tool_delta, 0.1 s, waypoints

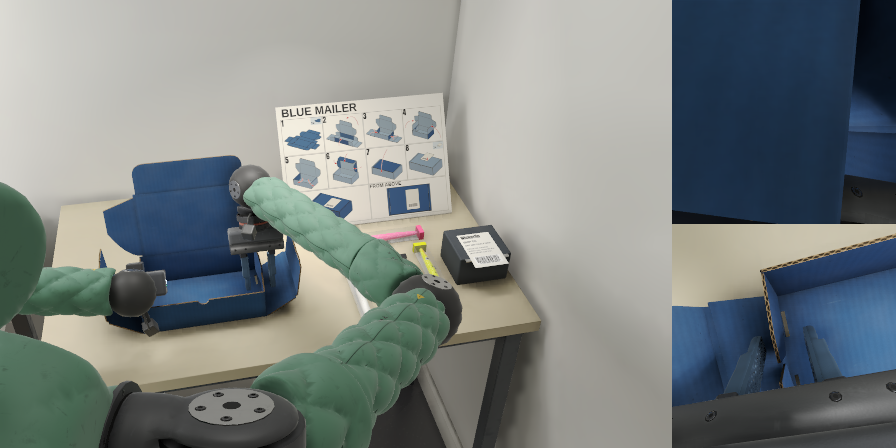R -144 983 1126, 8 92 -38, -98 0 -22, 40. L -393 979 1122, -18 56 81, -98 0 -21, 2. Base. Camera 1880, 1 59 81, 100 -2 0

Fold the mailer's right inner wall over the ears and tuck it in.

R500500499500497501505 L501500502500498500498 B500500500
